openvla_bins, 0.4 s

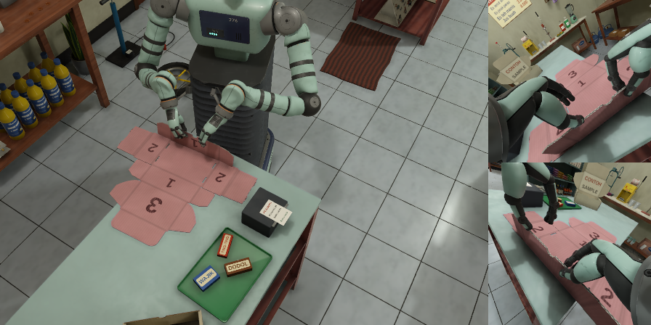R -221 -105 1706, 40 57 72, -14 81 -57, 0, tips 14 34 104, 17 44 105, 2 41 104. L -137 -85 1645, -27 56 78, 49 -62 61, 31, tips 13 -17 104, 18 -61 106, 3 -61 105. Base. Camera 2180, 2 -59 -80

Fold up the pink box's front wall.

128 128 128 128 128 128 0 128 128 128 128 128 128 128 128 128 123 133 158 143 105 147 56 129 119 126 128 135 127 128 132 127 128 128 128
